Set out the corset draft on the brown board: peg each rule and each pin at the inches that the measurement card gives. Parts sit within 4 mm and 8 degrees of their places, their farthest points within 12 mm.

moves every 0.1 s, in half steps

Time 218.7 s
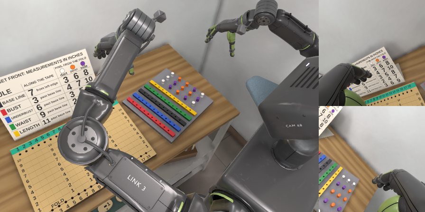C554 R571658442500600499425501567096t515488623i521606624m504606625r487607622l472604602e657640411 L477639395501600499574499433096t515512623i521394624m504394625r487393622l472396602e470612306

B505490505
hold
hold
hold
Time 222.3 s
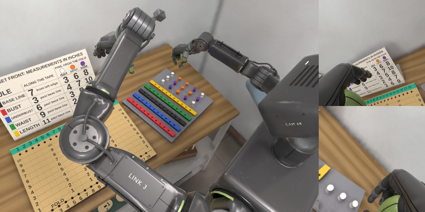C554 R537720478500600499426501567000t516536622i517555622m506544573r490540565l479539558e619676418 L477639395501600499574499433096t515512623i521394624m504394625r487393622l472396602e471612308

R476574526t499495502i499508502r500500501
R490558511t499489503
R500536500
hold
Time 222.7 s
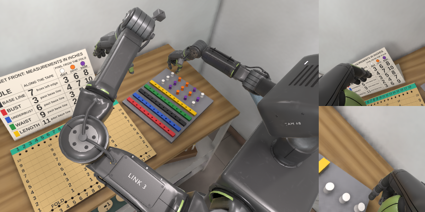C554 R535732480500600499426500567014t515526624i515567626m507544575r490540566l479539559e612680416 L477639395501600499574499433096t515512623i521394624m504394625r487393622l472396602e471612308

hold
hold
hold
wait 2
R500494496
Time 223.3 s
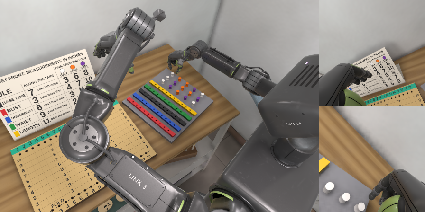C554 R535732480500600500426500567015t515526624i515568626m507544575r490540566l479539559e612680416 L476639395501600499574499433096t515512623i521394624m504394625r487393622l472396602e471612308

hold
R502494496
hold
hold
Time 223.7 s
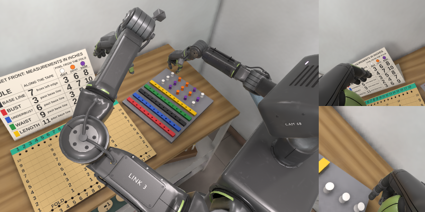C554 R535731480500600500426500567015t515526624i515568626m507544575r490540566l479539559e612680416 L477639395501600499574499433096t515512623i521394624m504394625r487393622l472396602e471612308

R496500494
R492502489
hold
hold
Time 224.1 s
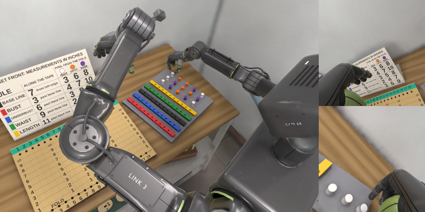C554 R534732479500600500426500567015t515526624i515568626m507544575r490540566l479539559e612680416 L477639395501600499574499433096t515512623i521394624m504394625r487393622l472396602e471612308

hold
R500514496
R500528496
R500528496501500498500
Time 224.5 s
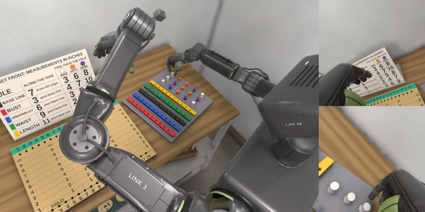C554 R534735479500600500426500567015t515526624i515568626m507544575r490540566l479539559e611681415 L477639395501600499574499433096t515512623i521394624m504394625r487393622l472396602e471612308

R499518497
R500508496
hold
R501496498
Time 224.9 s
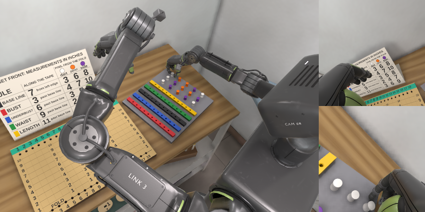C554 R534738479500600500426500567015t515526624i515568626m507544575r490540566l479539559e610682415 L477639395501600499574499433096t515512623i521394624m504394625r487393622l472396602e471612308

hold
Rt500505500i500494500
hold
R501496498i500493500
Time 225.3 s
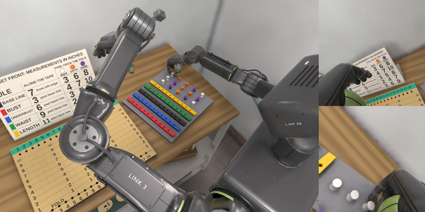C554 R534738479500600500426500567009t515529624i515564626m507544575r490540566l479539559e610682415 L477639395501600499574499433096t515512623i521394624m504394625r487393622l472396602e471612308

Rt500504500i501493500
Rt500503500i501494500
Rt500504500i501493499
R502494496t500501500i500497499
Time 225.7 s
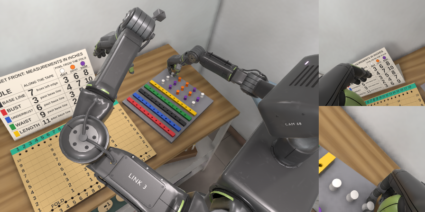C554 R534738479500600500426500567003t515532624i516558626m507544575r490540566l479539559e610682415 L477639395501600499574499433096t515512623i521394624m504394625r487393622l472396602e471612308

R502482496t500507498i501492497m500500498r500500499l500500499
R500466496t501514496i502486495m500500497r500500497l500500498
R496448485t502517494i503483493m500500497l501500497
R491440467m500500497r500500497
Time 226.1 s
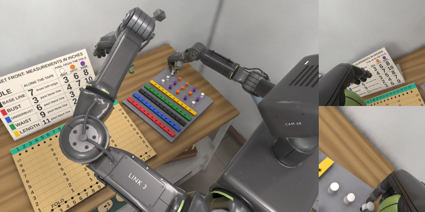C554 R533732478500600500426500567002t515533624i516556625m507544572r490540564l479539558e612681416 L477639395501600499574499433096t515512623i521394624m504394625r487393622l472396602e471612308

R484454437t502518494i503483493m500500497r500500497l501501497
R474476407t502517494m500500497r500500497
R469490394500500500500m500500497r500500497l500500498
R469496394m500500497r500500497l500500498
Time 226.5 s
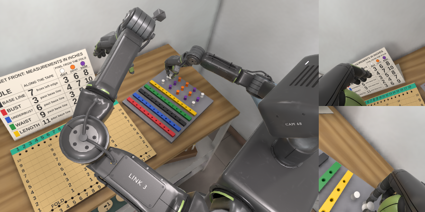C554 R529726461500600500426500567001t515533624i516556625m507544569r490540561l479540555e616683413 L477639395501600499574499433096t515512623i521394624m504394625r487393622l472396602e471612308

R469498394
R471498395m500500497r500501497l500501498
R471498395e485522480
R470498397e479524479
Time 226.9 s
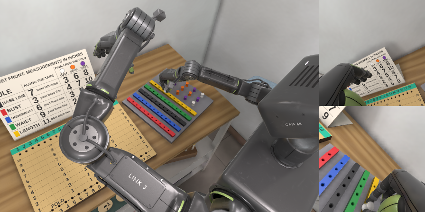C554 R522725438500600500426500568001t515533624i516556625m507544565r490541557l479540552e615689408 L477639395501600499574499433096t515512623i521394624m504394625r487393622l472396602e471612308

R471498395m500501497r499501499l500501499e472528475
R469500394e467530471
R469502394500500500500e463530467
R471508399r500502499e462528464
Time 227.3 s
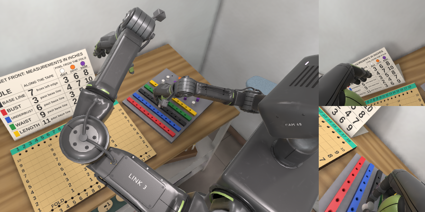C554 R515726415500600500426500568002t515533624i516556625m507545563r490541557l478541551e609695402 L477639395501600499574499433096t515512623i521394624m504394625r487393622l472396602e471612309

R479520423
R488528452
R495520478
hold
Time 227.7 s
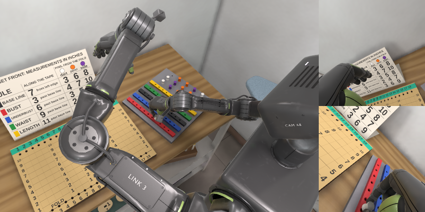C554 R512731404500600500426500568002t515533624i516556625m507545563r490543556l478541551e605700396 L476639395501600499574499433096t515512623i521394624m504394625r487393622l472396602e471612309

hold
hold
hold
hold
R502502501
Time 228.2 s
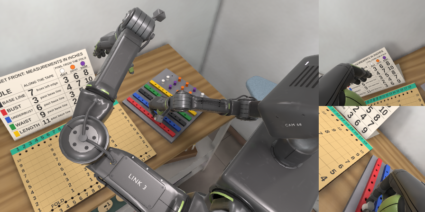C554 R512731404500600500426500567002t515533624i516556625m507545563r490543556l478541551e605699396 L476639395501600499574499433096t515512623i521394624m504394625r487393622l472396602e471612309

R504506502
R504512500
R503514499
R501518498
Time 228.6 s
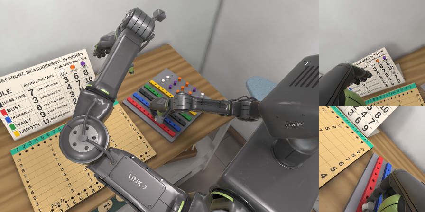C554 R512734405500600500426500568002t515533624i516556625m507545563r490543556l478541551e606700396 L477639395501600499574499433096t515512623i521394624m504394625r487393622l472396602e471612309

R501518498
R501514498
hold
R501506498
hold
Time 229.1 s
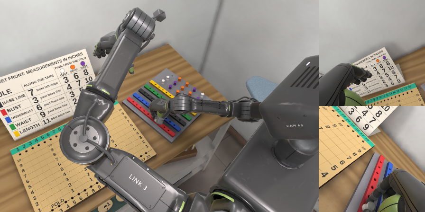C554 R512735405500600500426500568002t515533624i516555625m507545563r490543556l478541551e606700395 L477639395501600500574499433096t515512623i521394624m504394625r487393622l472396602e471612309

Rt502513496i502488496
Rt501505499i501496499
R501504498t500499500i500501500
R501502498t500497500i500503500
R502498496t500495500i499505500
Rt500493500i498512500m500499505r500498504l500499502
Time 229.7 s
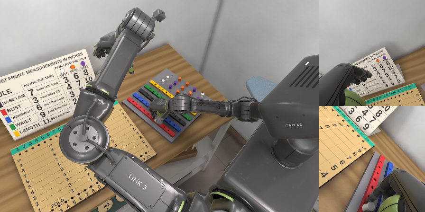C554 R512735405500600500426500568007t515530624i516558625m507545563r490543556l478541551e606700395 L476639395501600499574499433096t515512623i521394624m504394625r487393622l472396602e471612309

R504492497t500495500i498513500m500499504r500499503l500498505
R503474499t500499500i499512499m500499508r500498507l500499504
R503458504i500503500m499500504
R511462523i500498500m499501504r500500504l501500502
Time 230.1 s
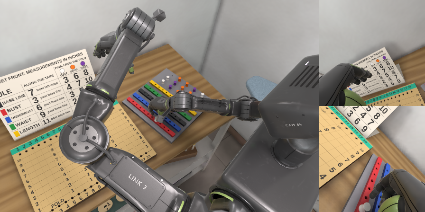C554 R513731405500600500426500567016t515526624i515571625m507544570r490541562l478540555e606699396 L477639395501600499574499433096t515512623i521394624m504394625r487393622l472396602e471612309

R522474546i500496501m500500502r500500502
R532486567m500500502r500500502
R538492578m500500502l500500502
R541496582m500500502r500500502e542470533
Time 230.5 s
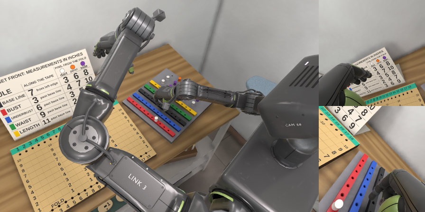C554 R519727418500600500426500567014t515526624i515568626m506544572r490541565l479540557e612695402 L476639395501600499574499433096t515512623i521394624m504394625r487393622l472396602e471612309

R542498584m500500502l500500502e541468531
R540496583e536470526
R541498582m500500501
R539498581
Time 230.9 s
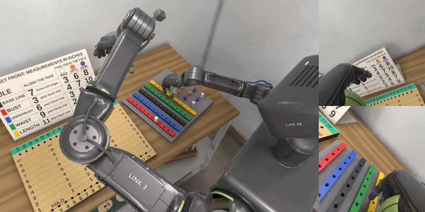C554 R528728437500600500426500567014t515526624i515567626m506544574r490541566l478540559e621688408 L477639395501600499574499433096t515512623i521394624m504394625r487393622l472396602e471612309

R539496581
R539496581
R540496583
R540498583
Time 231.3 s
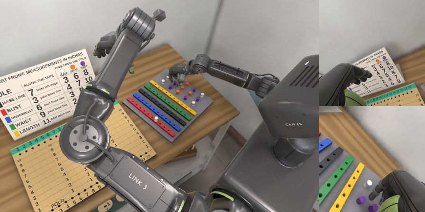C554 R536728456500600500426500567014t515526624i515567626m506543574r490541566l478540559e626683412 L477639395501600499574499433096t515512623i521394624m504394625r487393622l472396602e471612309

R538504578
R530516561
R520526541
R509534518
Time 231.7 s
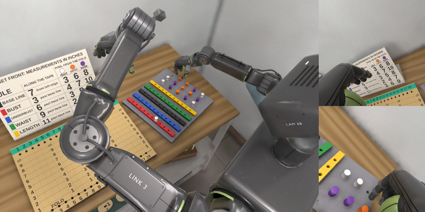C554 R543731470500600500426500568014t515526624i515567626m506543574r490541566l478540559e626680414 L477639395501600499574499433096t515512623i521394624m504394625r487393622l472396602e471612308

R504534502
R502526496
R500516496
R500508496
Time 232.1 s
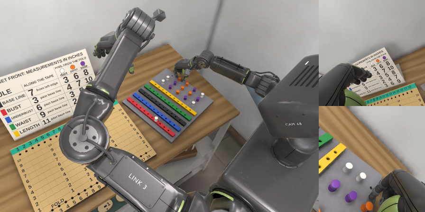C554 R543738471500600500426500568014t515526624i515567626m506543574r490541566l478540559e625682413 L477639395501600499574499433096t515512623i521394624m504394625r487393622l472396602e471612308

hold
hold
hold
Rt500505500i500493500
hold
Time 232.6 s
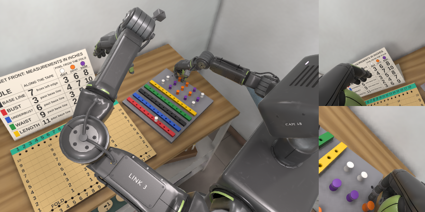C554 R543738471500600500426500568010t515529624i515564626m506544574r490541566l478540559e625683412 L477639395501600499574499433096t515512623i521394624m504394625r487393622l472396602e471612308

R501498498i501493499
Rt500504500i501493499
Rt500504500i501494500
R499496497t500504500
